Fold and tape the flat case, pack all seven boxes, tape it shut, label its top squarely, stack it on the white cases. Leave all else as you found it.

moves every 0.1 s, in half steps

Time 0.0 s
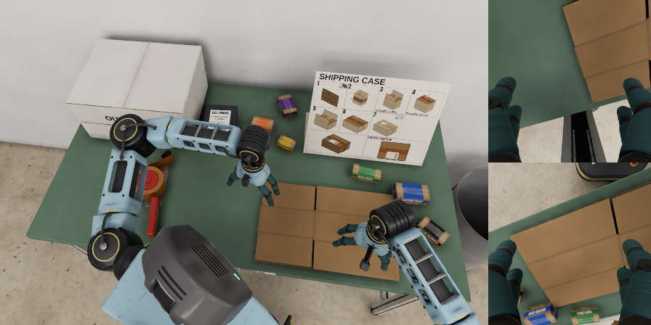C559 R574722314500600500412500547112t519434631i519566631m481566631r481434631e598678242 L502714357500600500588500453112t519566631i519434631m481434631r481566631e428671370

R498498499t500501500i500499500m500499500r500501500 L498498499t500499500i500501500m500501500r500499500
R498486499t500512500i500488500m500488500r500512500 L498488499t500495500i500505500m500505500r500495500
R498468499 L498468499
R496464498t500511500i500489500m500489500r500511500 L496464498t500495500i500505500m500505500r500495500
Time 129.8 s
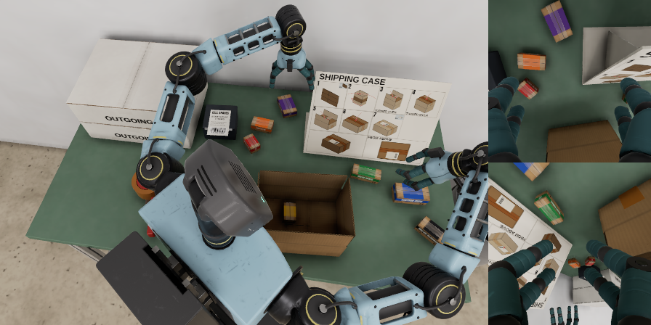C559 R609703363461585536431500427035t519474631i519526631m481525631r481475631e597690283 L534698444512599502599489489110t519563632i519437631m481437631r481563631e459661414

L500504595490404493500
L497512591490404493500
L490530574490404493500
L486548556490404493500
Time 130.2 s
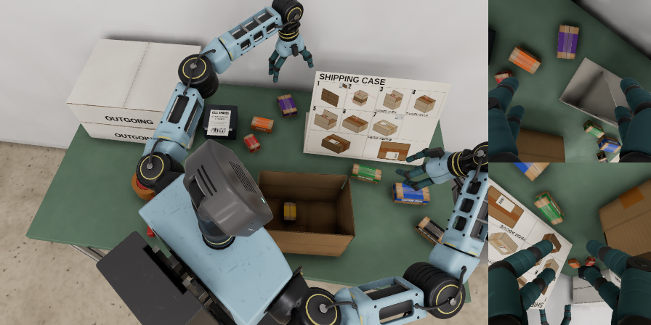C559 R609703363461585536431500427035t519474631i519526631m481525631r481475631e597690283 L534700459514599503590486542110t519563632i519437631m481437631r481563631e467662412

L489570542490406493500
L495584531489406492500
L501594523487406491500
L505598516487404491500
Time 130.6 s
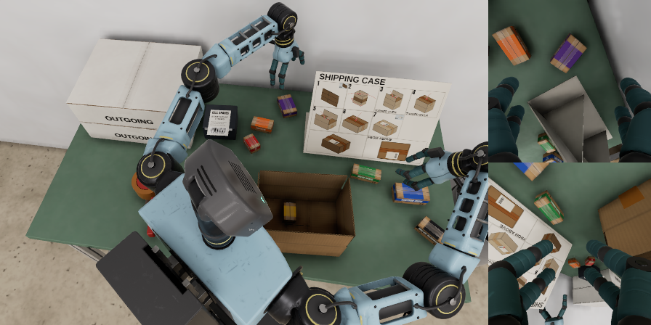C559 R609703363461585536431500427035t519474631i519526631m481525631r481475631e597690283 L533712466516599504555488583110t519563632i519437631m481437631r481563631e467668413

L507598513484404492500
L504598509484406492500
L503598506484406492500
L503594504484410492500
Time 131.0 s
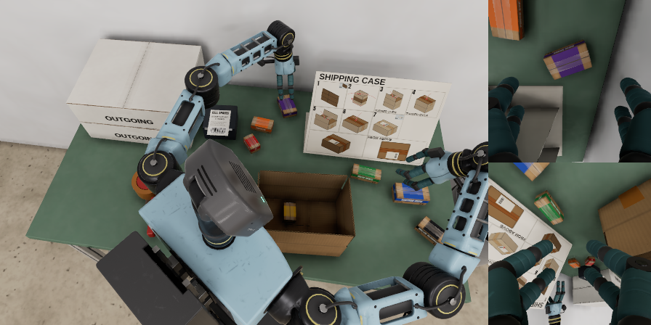C559 R609703363461585536432500427035t519474631i519526631m481525631r481475631e597690283 L534728468518598504504495600110t519563632i519437631m481437631r481563631e467675414

L500568500488434493500
hold
hold
hold
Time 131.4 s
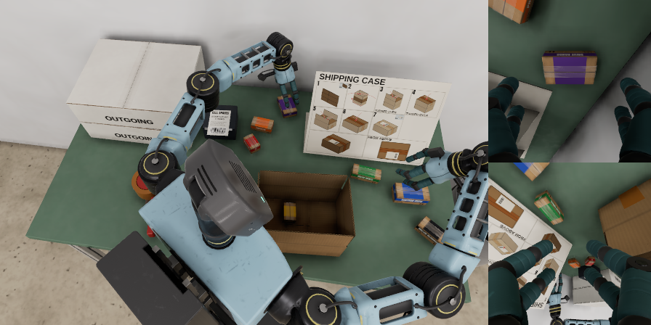C559 R609703363461585536432500427035t519474631i519526631m481525631r481475631e597690283 L535737468520598504476501597110t519563632i519437631m481437631r481563631e467679414

hold
hold
L503530499503500499500
L509560500
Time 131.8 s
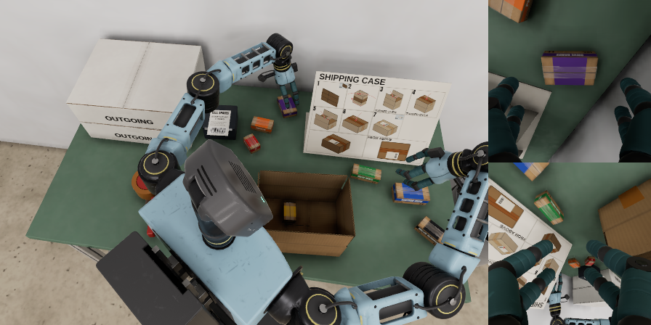C559 R609703363461585536432500427035t519474631i519526631m481525631r481475631e597690283 L535739469520598505475500597110t519563632i519437631m481437631r481563631e467680414

L511578501
L510578498
L505568498
L501558498
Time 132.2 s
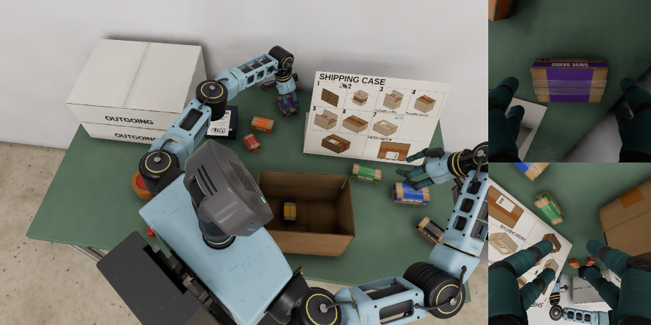C559 R609703363461585536432500427035t519474631i519526631m481525631r481475631e597690283 L537752469520598505475500597110t519563632i519437631m481437631r481563631e472686412

L499548497
L497540496
L497526496
hold
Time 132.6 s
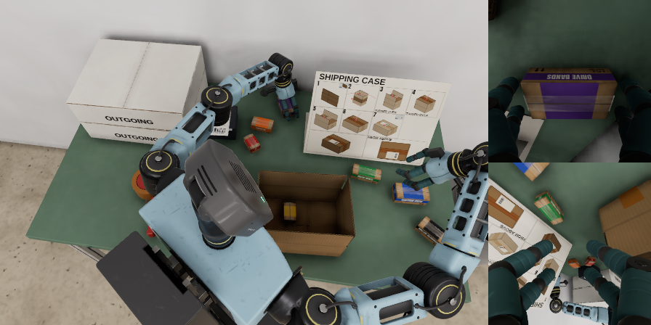C559 R609703363461585536432500427035t519474631i519526631m481525631r481475631e597690283 L537758469520598505475500597110t519563632i519437631m481437631r481563631e475690410

hold
hold
Lt500495500i500506500m500507500r500494500
Lt500489500i500512500m500513500r500488500
Lt500489500i500512500
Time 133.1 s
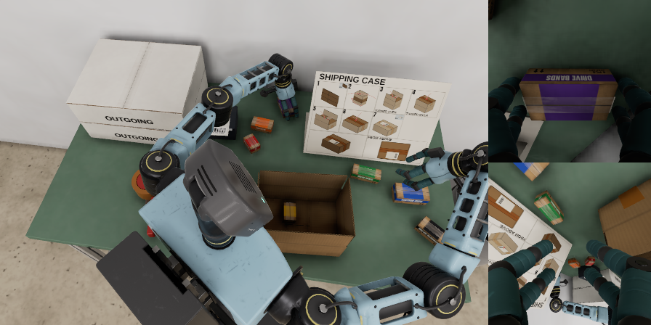C559 R609703363461585536432500427035t519474631i519526631m481525631r481475631e597690283 L537758469520598506475500597100t519558632i519442631m481443631r481558632e475690410

Lt500490500i500512500m500512500r500489500
Lt500492500i500505500m500505500r500496500
Lt500497500i500508501m500508501r500493501
L496498495t500485501i500527500m500527500r500474500
Lt500473499i500545494m500545494r500456495
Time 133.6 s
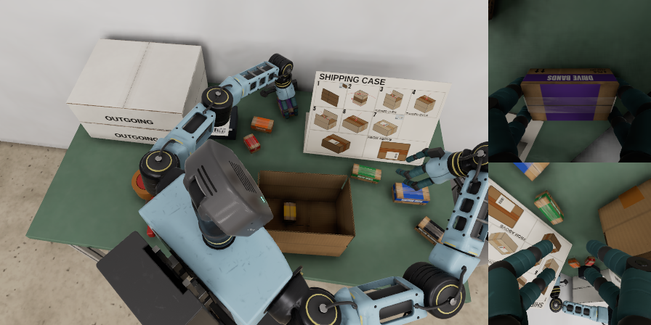C559 R609703363461585536432500427035t519474631i519526631m481525631r481475631e597690283 L537758469520598505475500597084t519550631i519450631m481451631r481551632e475690410

Lt500468497i500549491m500549490r500451491
hold
hold
Lt500471498i500547491m500547490r500453491
Lt500472498i500546492m500546491r500455492
hold
Lt500473498i500544492m500545492r500456493
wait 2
L497498494
L496498491m500544492r500457493
hold
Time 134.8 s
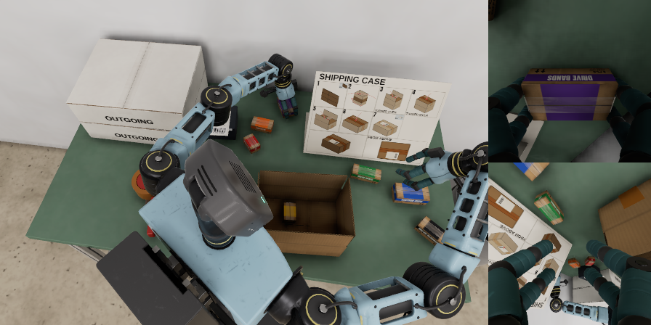C559 R609703363461585536432500427035t519474631i519526631m481525631r481475631e597690283 L537758469520598505475500597081t519549631i519451632m481452632r481549632e474690411

hold
hold
Li500543493m500543492
hold
L497470496
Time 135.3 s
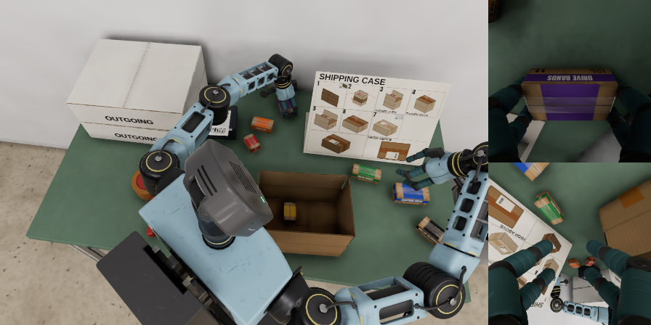C559 R609703363461585536432500427035t519474631i519526631m481525631r481475631e597690283 L537758468520598505475500597081t519549631i519451632m481452632r481549632e473690411

L497420496
L497370496
L496344498501502498500
L496332495500506500500
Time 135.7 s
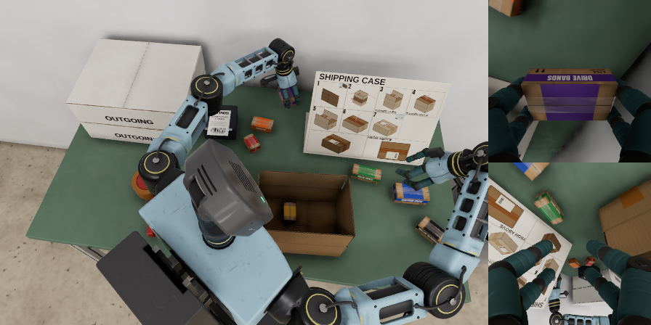C559 R609703363461585536432500427035t519474631i519526631m481525631r481475631e597690283 L537739469520598506476499597081t519549631i519451632m481452632r481549632e469682413

L497330496500508500500
L498332487500508500500
L502336474498510499500
L510356442498510499500e496434491
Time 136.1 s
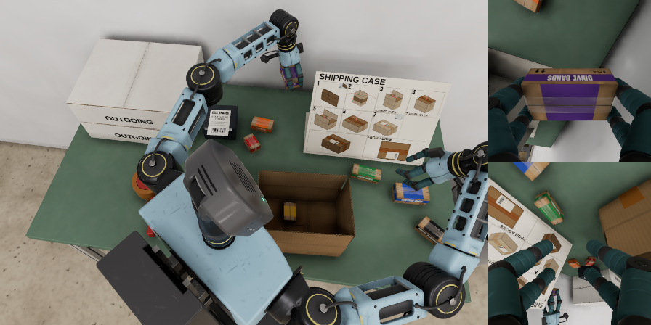C559 R609703363461585536432500427035t519474631i519526631m481525631r481475631e597690283 L537713467521598505480499598081t519549631i519451632m481452632r481549632e469670413

L518392401499510502500e469444499
L524432368499510502500e452458506
L527464347499510502500
L530486337497510501500
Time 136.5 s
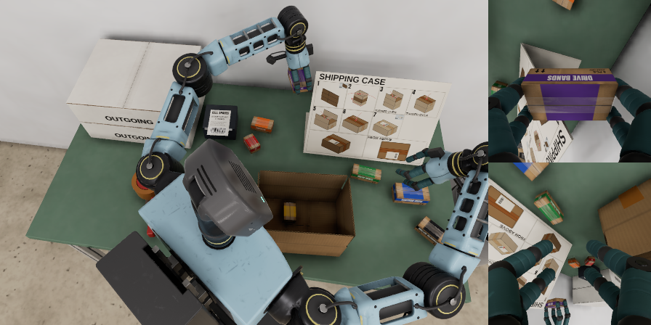C559 R609703363461585536432500427035t519474631i519526631m481525631r481475631e597690283 L542702447521598505485498599081t519549631i519451632m481452632r481549632e462662413

L530496332497510501500
L532498332497512501500
L532498332497512501500
L532498332498512499500
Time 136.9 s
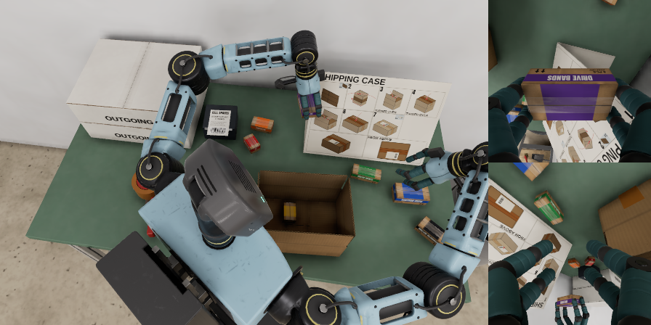C559 R609703363461585536432500427035t519474631i519526631m481525631r481475631e597690283 L547701420521598504491498600081t519549631i519451632m481452632r481549632e460660413

L531498333496510498500
L531498333496510500500
L531500333497510501500
L534500333497510501500e565478467
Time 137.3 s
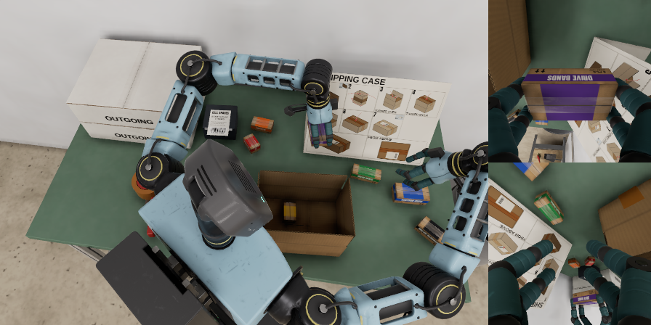C559 R609703363461585536432500427035t519474631i519526631m481525631r481475631e597690283 L553701394521598502496499600081t519549631i519451632m481452632r481549632e466658411

L534500333498510499500e571476460
L532498332498510499500
L532498332498512499500
L531504333498512499500
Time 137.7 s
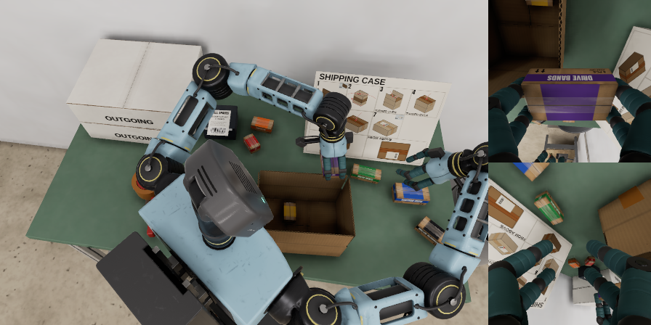C559 R609703363461585536432500427035t519474631i519526631m481525631r481475631e597690283 L559701367521598501502498600081t519549631i519451632m481452632r481549632e478654404

L532512336498512499500
L524516364
L514512413
L505506457
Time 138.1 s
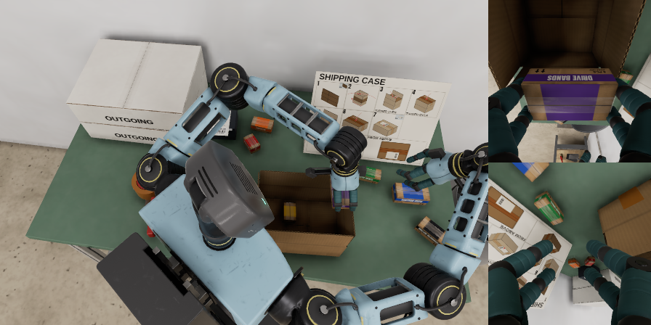C559 R610703363461585536432500427035t519474631i519526631m481525631r481475631e597690283 L563704348521598500506498600081t519549631i519451632m481452632r481549632e489652394

hold
hold
L496498498498502499500
hold
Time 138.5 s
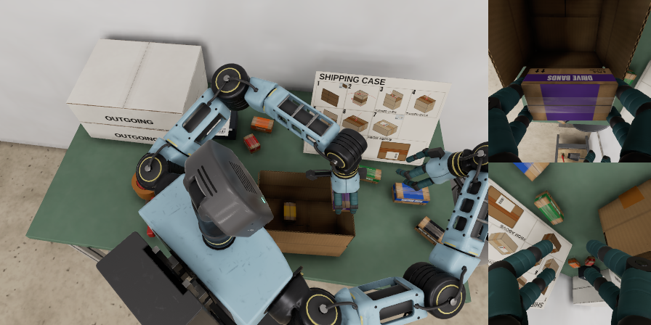C559 R610703363461585536432500427035t519474631i519526631m481525631r481475631e597690283 L563704347521598499507499600081t519549631i519451632m481452632r481549632e490652393

hold
L497544501
L497590501
L497624501
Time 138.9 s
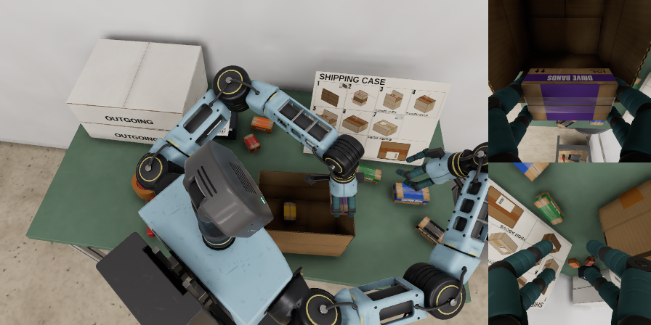C559 R609703363461585536431500427035t519474631i519526631m481525631r481475631e597690283 L563712347521598499507499600081t519549631i519451632m481452632r481549632e491655394

L496638500
L496642500
L494642499
L493638501498500499500
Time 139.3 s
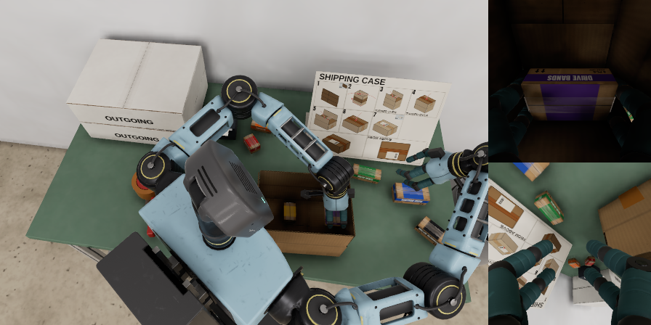C559 R610703363461585536432500427035t519474631i519526631m481525631r481475631e597690283 L563735347521598499507500600081t519549631i519451632m481452632r481549632e493664395

L493628501
L495604502
L496576500500500500500
L496554498
